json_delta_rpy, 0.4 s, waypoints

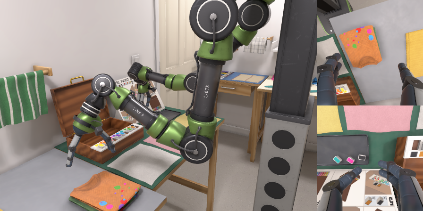R 660 -233 139, 0 0 -100, -6 100 0, 38, tips 0 -28 146, 12 26 147, -12 27 147. L 417 400 209, 0 0 -100, 34 94 0, 126, tips 0 75 145, 12 -74 147, -12 -74 147. Base. Camera -167 873 640, 52 -78 -34, -84 -54 -2

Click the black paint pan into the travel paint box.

{"right": {"position": {"x": 8.7, "y": -33.9, "z": -2.3}, "rotation": {"roll": -0.2, "pitch": 0.1, "yaw": -12.0}, "thumb": {"thumb_x": 0.0, "thumb_y": -0.2, "thumb_z": 0.2}, "index": {"index_x": 0.0, "index_y": 0.1, "index_z": -0.1}, "middle": {"middle_x": 0.0, "middle_y": 0.3, "middle_z": -0.1}}, "left": {"rotation": {"roll": 0.0, "pitch": 0.2, "yaw": 0.0}}, "base": {"forward": 0.3, "left": 0.1, "turn_left": 0.0}}
